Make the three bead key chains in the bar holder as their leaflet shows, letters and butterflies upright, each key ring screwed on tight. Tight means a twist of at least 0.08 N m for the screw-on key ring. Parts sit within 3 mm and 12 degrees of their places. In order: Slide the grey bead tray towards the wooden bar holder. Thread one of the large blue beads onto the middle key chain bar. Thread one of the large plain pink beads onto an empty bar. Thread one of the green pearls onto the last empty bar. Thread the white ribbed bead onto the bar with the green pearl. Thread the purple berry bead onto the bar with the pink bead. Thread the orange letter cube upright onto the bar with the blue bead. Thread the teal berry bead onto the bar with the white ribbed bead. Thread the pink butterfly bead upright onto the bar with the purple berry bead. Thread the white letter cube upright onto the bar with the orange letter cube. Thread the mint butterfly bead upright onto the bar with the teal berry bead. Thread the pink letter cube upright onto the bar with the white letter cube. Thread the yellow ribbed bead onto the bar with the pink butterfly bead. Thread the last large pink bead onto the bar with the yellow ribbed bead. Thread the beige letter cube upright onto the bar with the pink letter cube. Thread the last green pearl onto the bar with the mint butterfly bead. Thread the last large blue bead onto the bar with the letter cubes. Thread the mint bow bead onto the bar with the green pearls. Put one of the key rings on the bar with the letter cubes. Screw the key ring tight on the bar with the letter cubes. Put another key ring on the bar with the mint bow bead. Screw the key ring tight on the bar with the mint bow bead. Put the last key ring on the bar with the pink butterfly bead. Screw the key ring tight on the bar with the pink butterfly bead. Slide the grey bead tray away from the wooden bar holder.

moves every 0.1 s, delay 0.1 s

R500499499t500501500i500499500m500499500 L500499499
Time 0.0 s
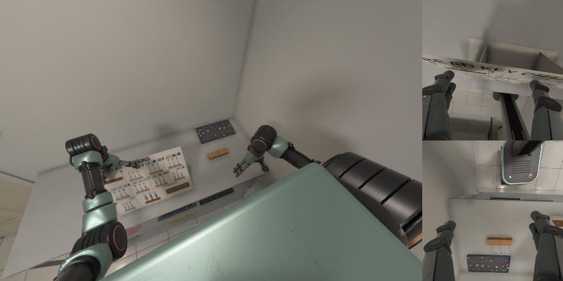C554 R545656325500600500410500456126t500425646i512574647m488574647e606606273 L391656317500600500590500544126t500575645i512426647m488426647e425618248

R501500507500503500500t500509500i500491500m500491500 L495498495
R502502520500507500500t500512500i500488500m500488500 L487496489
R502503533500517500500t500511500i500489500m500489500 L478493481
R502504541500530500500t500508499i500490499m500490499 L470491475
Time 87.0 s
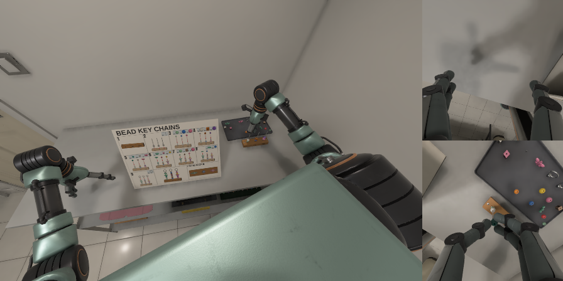C554 R551639366500600500559500581003t500489646i512510647m488509647e593603303 L371650301500600500590500544126t500575645i512426647m488426647e406616233

R500503499
hold
hold
hold
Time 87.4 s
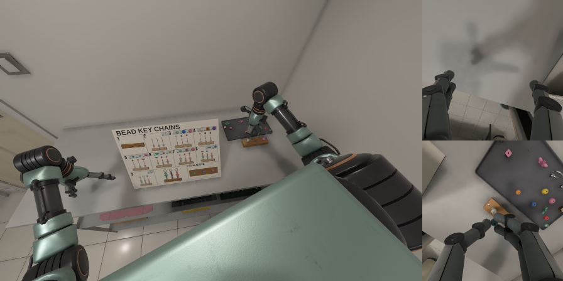C554 R551640366500600500559500581003t500489646i512510647m488509647e592604302 L371650301500600500590500544126t500575645i512426647m488426647e406616233

R500506499
R500515499
R500521499
R501523498
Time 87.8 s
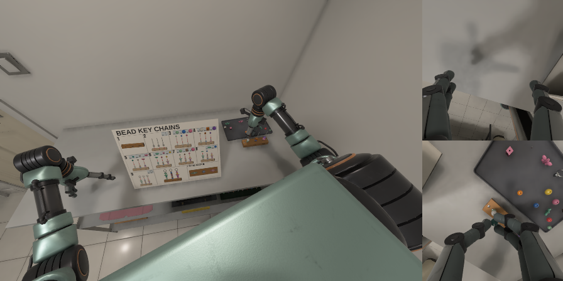C554 R551645366500600500559500581003t500489646i512510647m488509647e591606301 L371650301500600500590500544126t500575645i512426647m488426647e406616234

R501519498
R500514499
R500507499
hold
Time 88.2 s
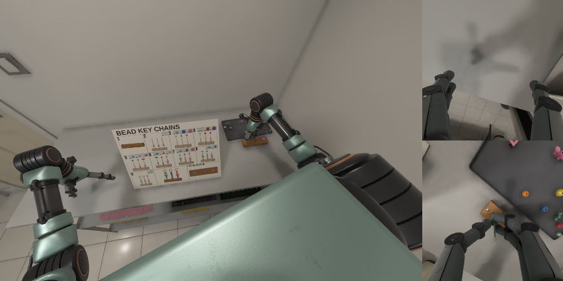C554 R551653366500600500559501581003t500489646i512510647m488509647e589609298 L371650301500600500590500544126t500575645i512426647m488426647e406616234

hold
Rt500502499i500499500
Rt500501500m500499500
Rt500499500i500501500m500501500
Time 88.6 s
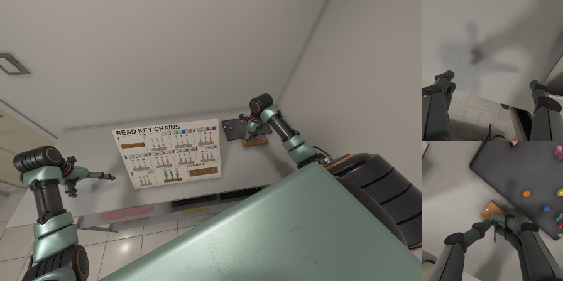C554 R551653366500600500559500581003t500489646i512510647m488509647e589609298 L371650301500600500590500544126t500575645i512426647m488426647e406616234

Rt500498500i500502500m500502500
Rt500496500i500504500m500504500
Rm500504500
hold
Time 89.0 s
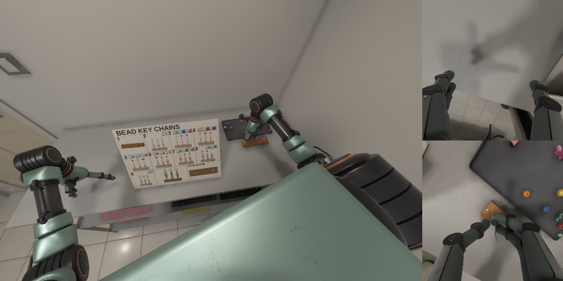C554 R551653366500600500559500581009t500486646i512513647m488512647e589609298 L371650301500600500590500544126t500575645i512426647m488426647e406616234

Rm500502500
hold
hold
R500484499
R500469499
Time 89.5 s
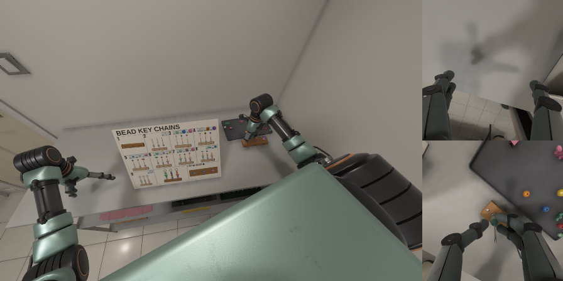C554 R551652366500600499559501581012t500485646i512514647m488514647e589609298 L371650301500600500590500544126t500575645i512426647m488426647e406616234

R500463501
R500464504500498500500
R499475518500493500500
R497492532500486500500
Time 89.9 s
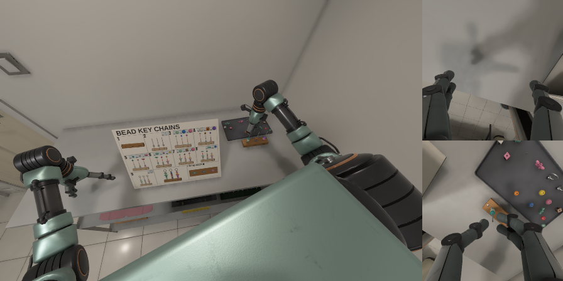C554 R551637368500600500557500582012t500485646i512514647m488514647e592604303 L371650301500600500590500544126t500575645i512426647m488426647e406616234

R496506543500477500500
R496514550500470500500
R496518549501468500500
R496520545501469499500
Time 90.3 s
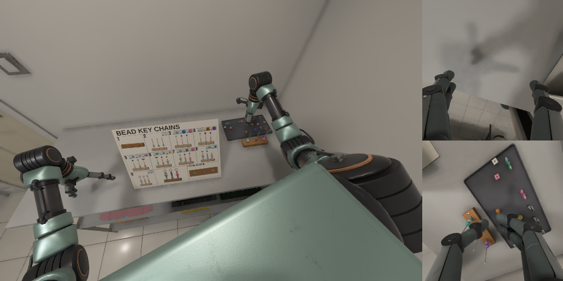C554 R549641388499600499524501597012t500485646i512514647m488514647e576604314 L371650301500600500590500544126t500575645i512426647m488426647e406616233

R497522541502473499500
R497522534502478500500
R498523529502482500500
R499522519501489499500
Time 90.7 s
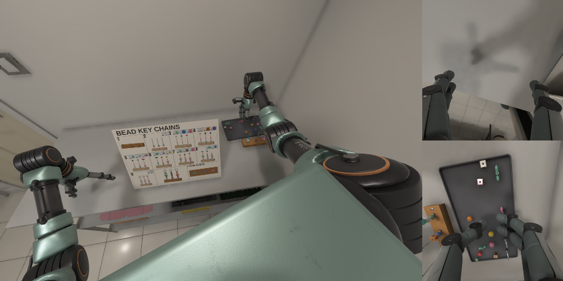C554 R548650405499600499487501599012t500485646i512514647m488514647e561598325 L371650301500600500590500544126t500575645i512426647m488426647e406616233

R499521509501495499500
R500513503
R501504500
hold
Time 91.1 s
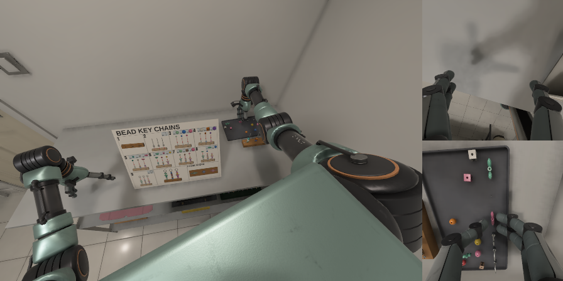C554 R548658409500600499480501598012t500485646i512514647m488514647e555591330 L371650301500600500590500544126t500575645i512426647m488426647e406616233

hold
R500506498
R500512498
R500513498
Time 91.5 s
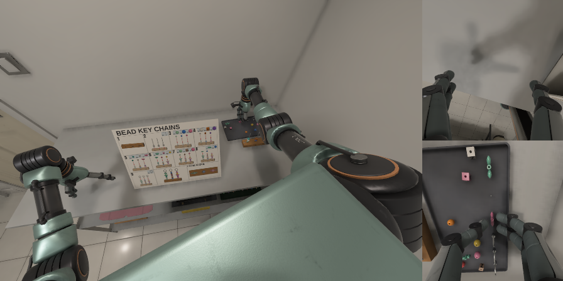C554 R548660409500600500480500598012t500485646i512514647m488514647e555592330 L371650301500600500590500544126t500575645i512426647m488426647e406616233

R500509498
R501505498
hold
hold
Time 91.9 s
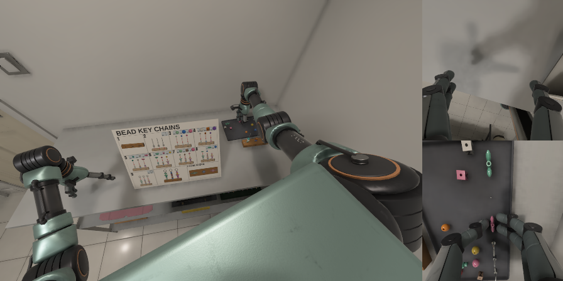C554 R548664409500600500480500598012t500485646i512514647m488514647e554591330 L371650301500600500590500544126t500575645i512426647m488426647e406616233

R500498498
hold
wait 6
Rt500506500i500494500m500494500
hold
